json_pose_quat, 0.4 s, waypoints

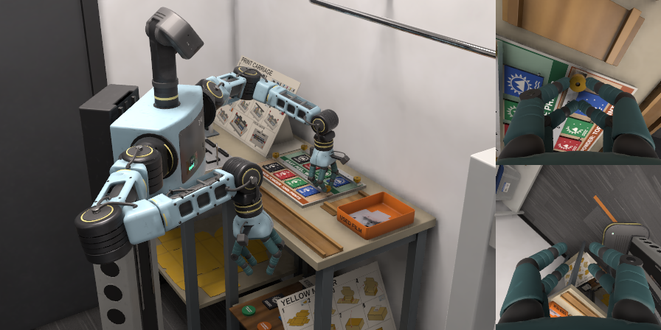R 365 -298 191, 17 0 -98, -98 0 -17, 30, tips 19 -23 131, 19 23 131, -19 23 131, -19 -23 131. L 406 408 29, 0 0 -100, -42 -91 0, 17, tips 19 16 130, 19 -17 131, -19 -6 126, -19 6 127. Base. Camera 636 -1456 1018, -22 87 -44, 97 24 -2
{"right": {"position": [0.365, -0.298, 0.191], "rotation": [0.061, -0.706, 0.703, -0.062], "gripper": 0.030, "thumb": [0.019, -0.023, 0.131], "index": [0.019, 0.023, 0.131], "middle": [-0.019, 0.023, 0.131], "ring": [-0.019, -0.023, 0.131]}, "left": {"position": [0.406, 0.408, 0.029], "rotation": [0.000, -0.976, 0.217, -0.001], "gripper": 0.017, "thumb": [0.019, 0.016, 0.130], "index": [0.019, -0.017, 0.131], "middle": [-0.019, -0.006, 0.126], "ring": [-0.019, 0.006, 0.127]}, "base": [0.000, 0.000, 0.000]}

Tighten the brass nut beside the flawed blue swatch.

{"right": {"position": [0.364, -0.298, 0.191], "index": [0.019, 0.024, 0.131]}, "left": {"position": [0.421, 0.418, 0.030], "rotation": [-0.001, -0.712, 0.702, 0.000], "gripper": 0.002, "thumb": [0.018, 0.001, 0.124], "index": [0.019, 0.007, 0.120], "middle": [-0.019, 0.006, 0.120], "ring": [-0.019, -0.005, 0.121]}}
